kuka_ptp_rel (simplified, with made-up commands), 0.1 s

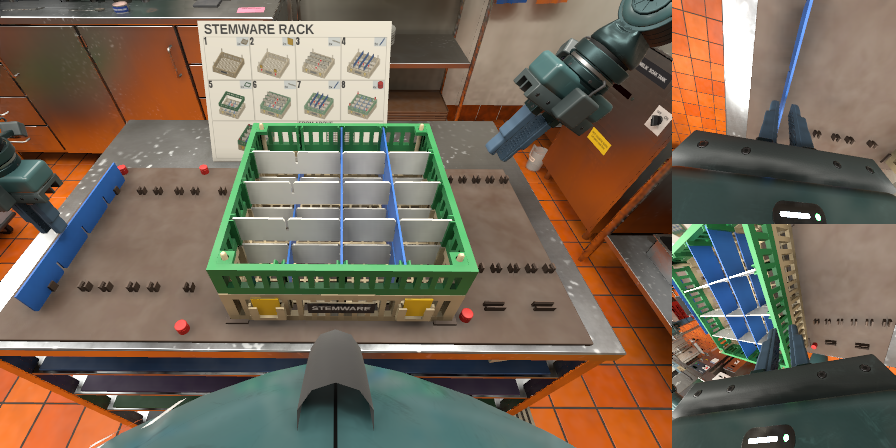R joints 106 54 -107 83 127 -74 23, 519 -245 214, 1 50 -86, -1 -86 -50, 15. L joints 105 65 -123 76 102 -72 7, 483 484 85, 0 -1 -100, 0 -100 1, 15. Torso joints 467. Base. Head 0 48. Camera 108 0 503, 67 0 -74, 0 -100 0

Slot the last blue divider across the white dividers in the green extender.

; hold
